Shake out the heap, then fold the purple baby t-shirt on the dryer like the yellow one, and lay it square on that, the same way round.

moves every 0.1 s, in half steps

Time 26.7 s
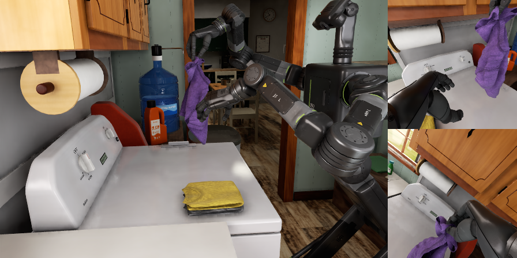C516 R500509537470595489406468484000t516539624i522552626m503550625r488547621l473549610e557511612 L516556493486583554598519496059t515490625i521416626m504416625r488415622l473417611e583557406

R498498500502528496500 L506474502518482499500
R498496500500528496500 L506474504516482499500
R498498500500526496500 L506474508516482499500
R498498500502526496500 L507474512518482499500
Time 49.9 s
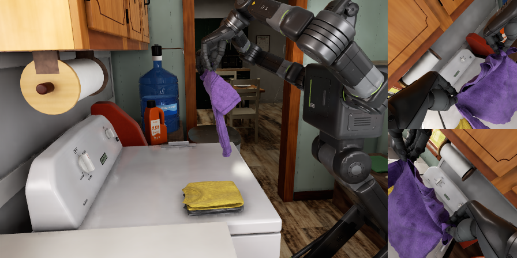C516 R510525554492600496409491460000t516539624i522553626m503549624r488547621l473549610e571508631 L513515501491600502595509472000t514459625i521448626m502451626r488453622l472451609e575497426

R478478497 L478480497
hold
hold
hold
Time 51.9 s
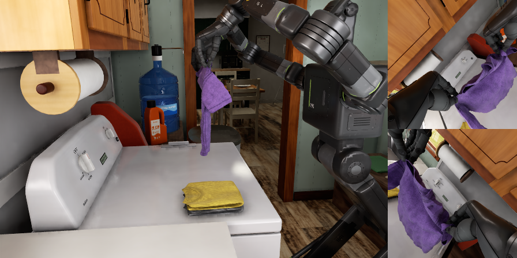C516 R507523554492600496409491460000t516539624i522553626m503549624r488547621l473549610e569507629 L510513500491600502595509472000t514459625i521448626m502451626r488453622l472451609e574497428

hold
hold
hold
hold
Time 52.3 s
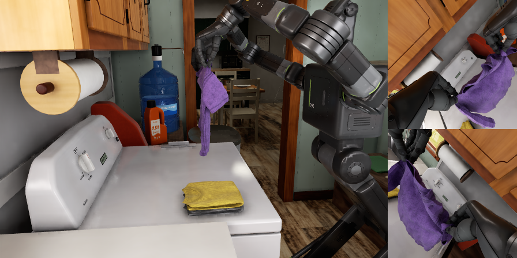C516 R507523554492600496409491460000t516539624i522553626m503549624r488547621l473549610e569507629 L510513500491600502595509472000t514459625i521448626m502451626r488453622l472451609e574497428

hold
hold
hold
hold
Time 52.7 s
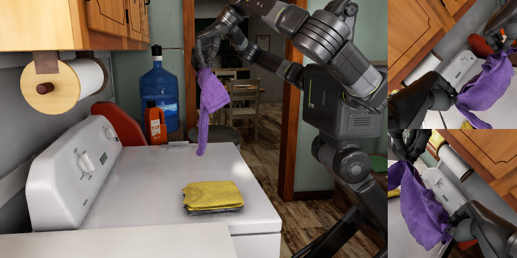C516 R507523554492600496409491460000t516539624i522553626m503549624r488547621l473549610e569507629 L510513500491600502595509472000t514459625i521448626m502451626r488453622l472451609e574497428

hold
hold
hold
hold
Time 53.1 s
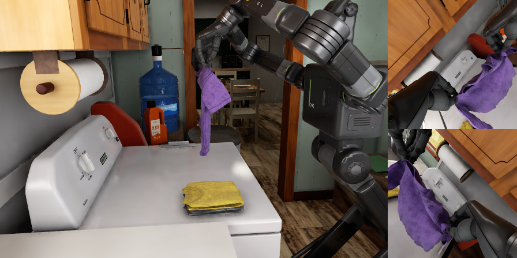C516 R507523554492600496409491460000t516539624i522553626m503549624r488547621l473549610e569507629 L510513500491600502595509472000t514459625i521448626m502451626r488453622l472451609e574497428

hold
hold
hold
hold
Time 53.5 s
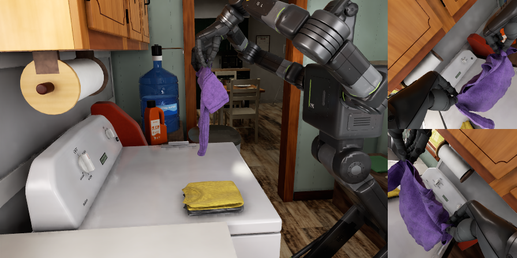C516 R507523554492600496409491460000t516539624i522553626m503549624r488547621l473549610e569507629 L510513500491600502595509472000t514459625i521448626m502451626r488453622l472451609e574497428

hold
hold
hold
hold
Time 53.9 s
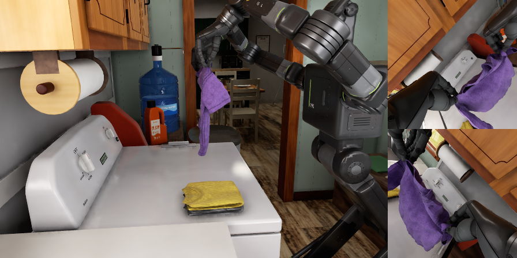C516 R507523554492600496409491460000t516539624i522553626m503549624r488547621l473549610e569507629 L510513500491600502595509472000t514459625i521448626m502451626r488453622l472451609e574497428

hold
R496500498 L498498500500504502500
R490502499502498502500 L490498499498508502500
R482504499502498504500 L482498499496514504500
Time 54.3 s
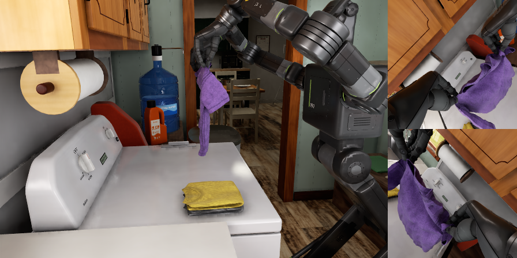C516 R505523554491600497409490459000t516539624i522553626m503549624r488547621l473549610e569507628 L509513500490600502594510468000t514459625i521448626m502451626r488453622l472451609e574497428

R476506499502496506500 L476500501496518506500
R470508496502496506500 L470504500496522508500
R468510496502496506500 L468504498494524508500
R468510496502496506500 L468504498494524508500
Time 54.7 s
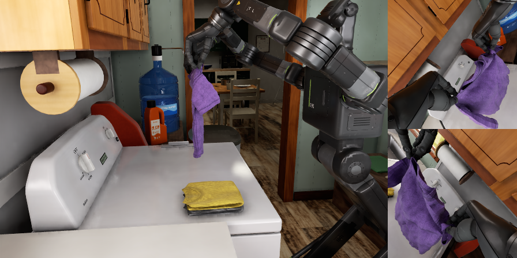C516 R498526553487599497411487457000t516539624i522553626m503549624r488547621l473549610e567509627 L502514500486599499587512452000t514459625i521448626m502451626r488453622l472451609e571500429

R468512498502496506500e492506494 L468504500496526508500
R468512498502496508500e492506494 L468504500495526510500
R468514498502496508500e491506491 L468506498493526510500
R468514496502496508500 L468506498494526508500
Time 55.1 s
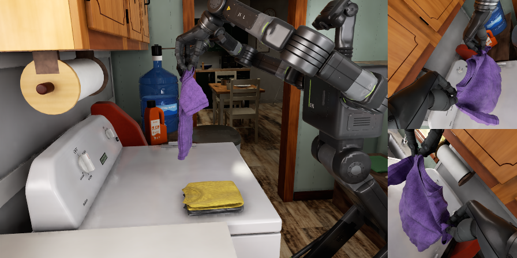C516 R490529553482598498413483454000t516539624i522553626m503549624r488547621l473549610e565510625 L494515500479598499575515436000t514459625i521448626m502451626r488453622l472451609e568504431

R468516496502496506500 L468506500494524508500
R468516498502496506500 L468508500494522508500e489512513
R468516498502496506500 L468510500493520510500
R468518496502496506500 L470510498496518508500
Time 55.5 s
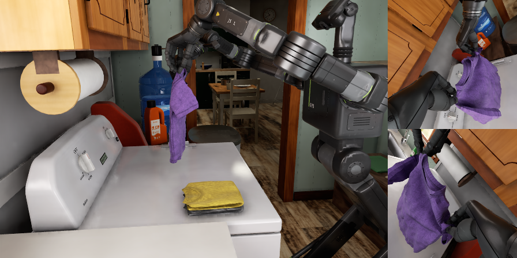C516 R483533552478598499415480451000t516539624i522553626m503549624r488547621l473549610e563513623 L486518501474596498563516424000t514459625i521448626m502451626r488453622l472451609e565507434

R468520494502496506500 L470512498496516508500
R468520496502496508500 L468512498496516508500
R468520496500496508500 L468514498494516508500
R470524496500494506500 L470514500494516508500
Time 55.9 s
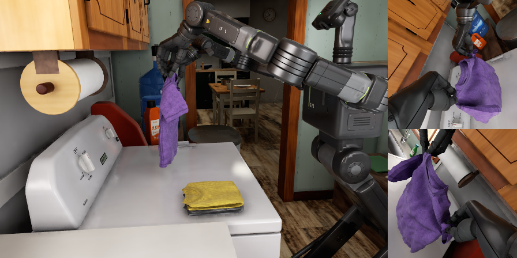C516 R475538551473596498418476448000t516539624i522553626m503549624r488547621l473549610e560516621 L478521500468595498553515416000t514459625i521448626m502451626r488453622l472451609e562510438

R470524496502494506500 L470516500494516508500
R472522494502496506500 L472516498496514508500
R474520494502498506500 L476514497496514508500
R482516497500498504500 L482510497496510506500
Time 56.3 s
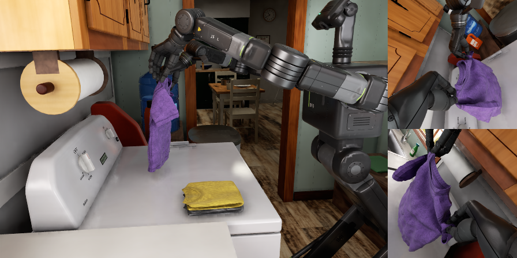C516 R468543551470595498420474446000t516539624i522553626m503549624r488547621l473549610e557520619 L472525500463593498543514411000t514459625i521448626m502451626r488453622l472451609e559513443

R488510497500498502500 L488506499498506504500
R496504498500498502500 L496502500500504502500
hold
hold
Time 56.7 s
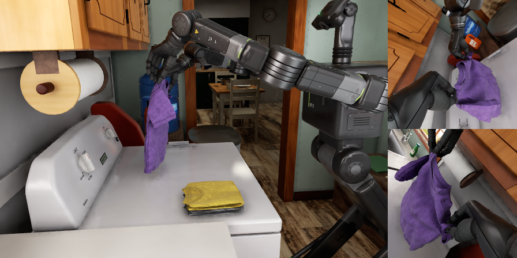C516 R467544551469595498421473445000t516539624i522553626m503549624r488547621l473549610e557521618 L470525500462593498540515410000t514459625i521448626m502451626r488453622l472451609e558514445

hold
hold
hold
hold
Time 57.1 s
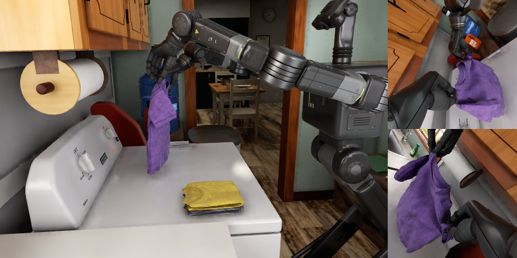C516 R467544551469595498421473445000t516539624i522553626m503549624r488547621l473549610e557521618 L470525500462593498541515410000t514459625i521448626m502451626r488453622l472451609e558514445

L504496496
hold
L504496498
hold
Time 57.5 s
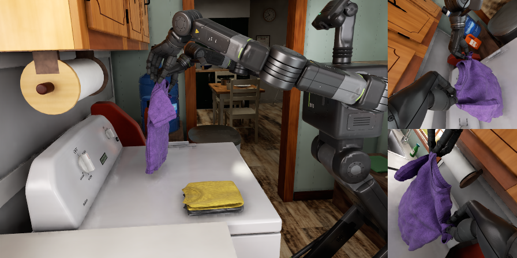C516 R467544550469595498421473445000t516539624i522553626m503549624r488547621l473549610e557521618 L471525500462593498541515410000t514459625i521448626m502451626r488453622l472451609e558514444

hold
hold
hold
hold
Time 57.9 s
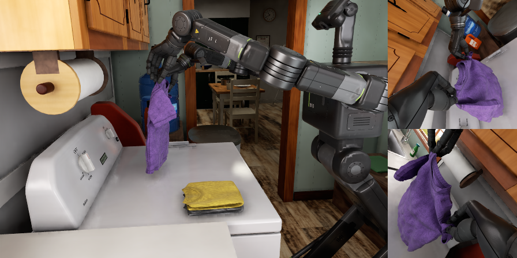C516 R467544551469595498421473445000t516539624i522553626m503549624r488547621l473549610e557521618 L470525500462593498541515410000t514459625i521448626m502451626r488453622l472451609e558514444

hold
hold
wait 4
R494498498 L494498496500496502500
R482498493500500502500 L484498493504492502500
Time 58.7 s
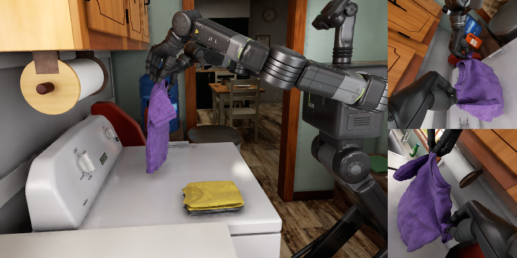C516 R466544550469595498421473445000t516539624i522553626m503549624r488547621l473549610e557521617 L469525500462592498542515411000t514459625i521448626m502451626r488453622l472451609e558514445

R473498488500500504500 L473500490506486504500
R469500488502500506500 L469502486508482506500
R469502488502500508500 L469502486509478509500
R473502486500500508500e489502475 L473500484511476509500e503502490
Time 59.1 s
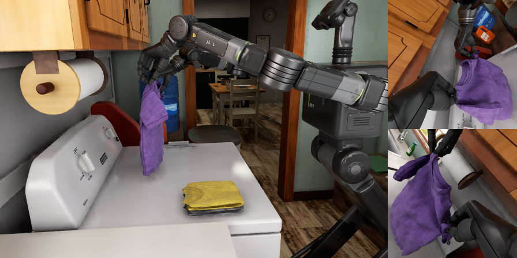C516 R459545548465594498422470445000t516539624i522553626m503549624r488547621l473549610e554522612 L462526498458591498553523419000t514459625i521448626m502451626r488453622l472451609e558515445

R479502487500500508500 L479502487511476509500
R487502487500500508500 L487504487511476509500
R493508492500500508500 L494508492510478507500
R498512494500500506500 L500512492510480507500
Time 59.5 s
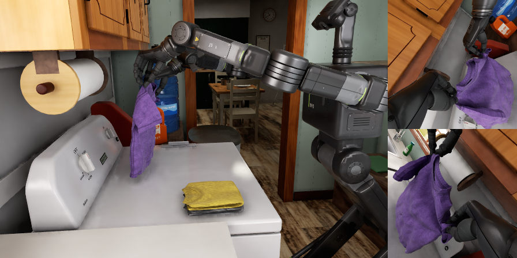C516 R455547546460592498424466445000t516539624i522553626m503549624r488547621l473549610e552523610 L459528495454589497565532431000t514459625i521448626m502451626r488453622l472451609e559516441

R508524493 L510522495506486504500
R516536495500500502500 L518534493504490502500
R524542495 L526540496504494500500
R528540496 L532542498504496500500
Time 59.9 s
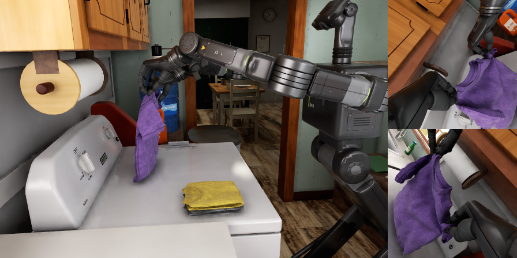C516 R459554544459591497424464445000t516539624i522553626m503549624r488547621l473549610e553527613 L462535494453588497569535437000t514459625i521448626m502451626r488453622l472451609e561519434

R530536498 L536536498502496500500e514508467
R532532500 L538530498
R536526500 L540524500502498500500
R538524500e511506521 L544524503502498500500
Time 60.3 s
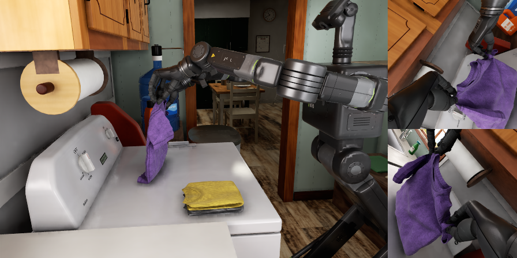C516 R465562544459591497424464445000t516539624i522553626m503549624r488547621l473549610e555530618 L470542494453588498570536439000t514459625i521448626m502451626r488453622l472451609e564521426

R538522502 L544522501
R540522500 L546522501500498498500
R540524502 L546522501
R538522500 L544524503502498500500
